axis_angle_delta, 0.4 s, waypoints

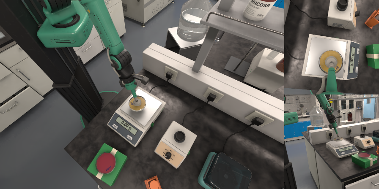R 385 -304 115, 20 -20 -96, -43 -90 10, 0. Camera 413 -638 742, -1 53 -85, 100 -2 -2

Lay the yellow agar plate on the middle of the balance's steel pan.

position: 1.9 0.9 -2.8; rotation: 0.12 -0.16 0.98 2.4
